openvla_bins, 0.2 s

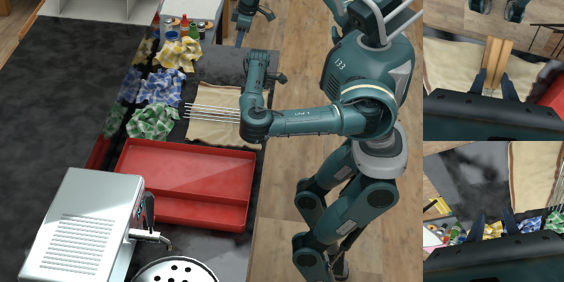R 96 -349 2184, -19 71 68, -15 66 -73, 39. L 136 -94 2063, -3 74 67, -15 66 -74, 33. Base. Camera 1359, 1 -74 -67

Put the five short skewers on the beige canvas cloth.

128 128 128 128 128 128 90 128 131 131 128 128 128 63 128 128 128
